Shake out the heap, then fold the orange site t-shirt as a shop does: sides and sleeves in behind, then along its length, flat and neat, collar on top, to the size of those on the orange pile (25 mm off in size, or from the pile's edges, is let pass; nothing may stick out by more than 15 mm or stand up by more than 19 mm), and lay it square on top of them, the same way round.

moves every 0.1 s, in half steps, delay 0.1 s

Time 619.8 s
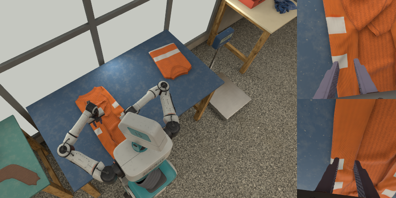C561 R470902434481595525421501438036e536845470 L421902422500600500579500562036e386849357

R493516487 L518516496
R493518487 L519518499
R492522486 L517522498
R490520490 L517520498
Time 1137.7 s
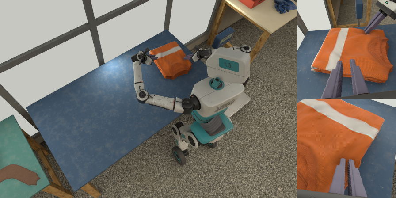C561 R595908591446574539559500581007e707856567 L527876565557560556570500429017e502850455

R500512500
hold
hold
R500506500
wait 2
R500502500
R501498498
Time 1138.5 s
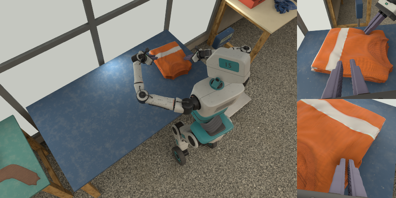C561 R595909591446574540559500581007e707856567 L527876565557560556570500429017e502850455

R501492498498502499500
R500488500
R500482500e499484502
R502478501
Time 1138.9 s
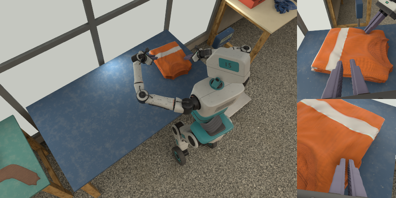C561 R595907591446575539559500580007e707854567 L527876565557560556570500429017e502850455

R503476499
R502474501
R506468506501494498500
R513464510501488498500
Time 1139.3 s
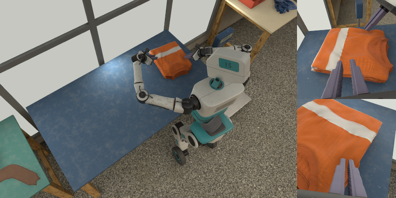C561 R596901591446575539559500581007e708851567 L527876565557560556570500429017e502850455

R517460514498486499500
R518460517499482502506
R516462516500478504500
R513464514502474505504
